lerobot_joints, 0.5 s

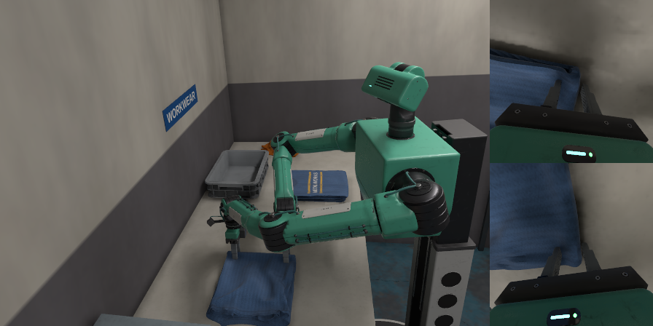R joints 71 39 -104 122 -119 69 99, 412 -107 26, 2 12 -99, -19 -97 -12, 39. L joints 73 -11 -99 53 76 -82 -123, 610 -145 26, 2 12 -99, -17 -98 -12, 38. Torso joints 684. Base. Camera 472 1111 1016, 5 -90 -43, -100 -1 -9
{"right_j1.pos": 70.6, "right_j2.pos": 39.0, "right_j3.pos": -104.5, "right_j4.pos": 121.6, "right_j5.pos": -118.9, "right_j6.pos": 69.3, "right_j7.pos": 99.2, "right_grip.pos": 36, "left_j1.pos": 73.4, "left_j2.pos": -11.5, "left_j3.pos": -99.1, "left_j4.pos": 52.6, "left_j5.pos": 76.1, "left_j6.pos": -81.6, "left_j7.pos": -122.7, "left_grip.pos": 34, "t1.pos": 683.8, "forward.pos": 0.0, "left.pos": 0.0, "turn_left.pos": 0.0}

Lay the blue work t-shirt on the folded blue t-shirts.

{"right_j1.pos": 69.8, "right_j2.pos": 38.8, "right_j3.pos": -104.7, "right_j4.pos": 120.9, "right_j5.pos": -119.6, "right_j6.pos": 68.8, "right_j7.pos": 99.0, "right_grip.pos": 36, "left_j1.pos": 72.8, "left_j2.pos": -11.6, "left_j3.pos": -99.3, "left_j4.pos": 52.0, "left_j5.pos": 75.8, "left_j6.pos": -81.1, "left_j7.pos": -123.0, "left_grip.pos": 34, "t1.pos": 683.7, "forward.pos": -0.1, "left.pos": 0.2, "turn_left.pos": 0.0}
